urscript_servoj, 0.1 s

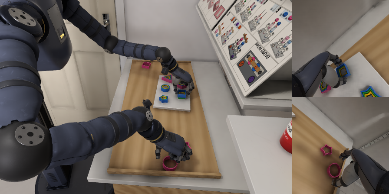R joints 47 71 -82 112 24 -49 76, 478 -346 64, 0 0 -100, 99 -14 0, 74, tips 15 2 125, 24 91 125, 6 92 126, -10 40 66, -21 39 60. L joints 38 10 -47 76 15 -62 28, 623 25 55, 3 0 -100, -96 28 -3, 37, tips 15 -19 124, 24 -70 126, 6 -70 125, -10 -43 56, -22 -42 51. Torso joints 757. Base. Camera 336 -756 660, 10 78 -62, 99 -13 0
servoj([0.8279, 1.2449, -1.4329, 1.9526, 0.4176, -0.8537, 1.3296]) # right
rq_move(57) # right
set_thumb([0.015, 0.002, 0.125]) # right
set_index([0.024, 0.091, 0.125]) # right
set_middle([0.006, 0.092, 0.126]) # right
set_ring([-0.010, 0.040, 0.066]) # right
set_little([-0.021, 0.039, 0.060]) # right
servoj([0.6565, 0.1690, -0.8158, 1.3243, 0.2637, -1.0834, 0.4906]) # left
rq_move(158) # left
set_thumb([0.015, -0.019, 0.124]) # left
set_index([0.024, -0.070, 0.126]) # left
set_middle([0.006, -0.070, 0.125]) # left
set_ring([-0.010, -0.043, 0.056]) # left
set_little([-0.022, -0.042, 0.051]) # left
set_torso([0.757])
set_base([0.000, 0.000, 0.0000])

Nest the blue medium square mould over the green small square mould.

servoj([0.6503, 0.1641, -0.8181, 1.3034, 0.2570, -1.0603, 0.4899]) # left
rq_move(198) # left
set_thumb([0.015, -0.032, 0.122]) # left
set_index([0.024, -0.064, 0.125]) # left
set_middle([0.006, -0.063, 0.123]) # left
set_base([0.000, 0.000, 0.0006])
